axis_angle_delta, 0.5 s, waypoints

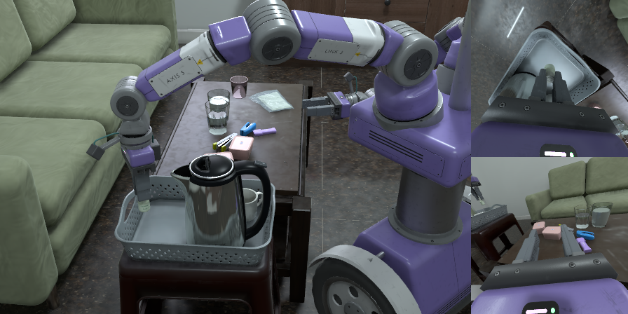R 460 6 140, 48 88 0, 88 -48 0, 44. L 265 701 238, 0 1 -100, 97 -25 0, 17. Camera -635 1129 922, 68 -51 -53, -61 -79 -2

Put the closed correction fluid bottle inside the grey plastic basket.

right position: 0.0 0.0 0.0; rotation: -0.65 -0.75 -0.13 0.1
left position: 0.0 0.0 -4.2; gripper: 1.1
